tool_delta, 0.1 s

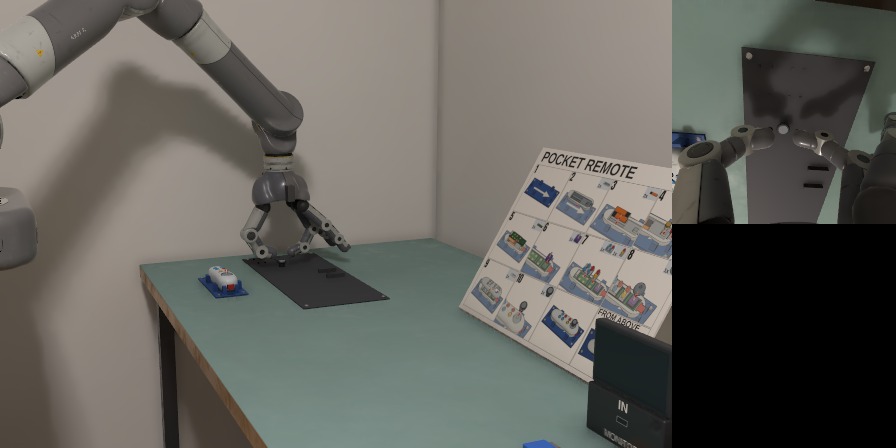R -111 380 1646, 1 100 1, 91 -2 41, 21, tips 0 -23 158, 30 125 157, 0 21 160, -30 124 157. Camera 404, 0 19 98, 100 1 0

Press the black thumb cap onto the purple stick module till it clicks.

R500500507500500500501t500500500i500500500m500500500r500500500
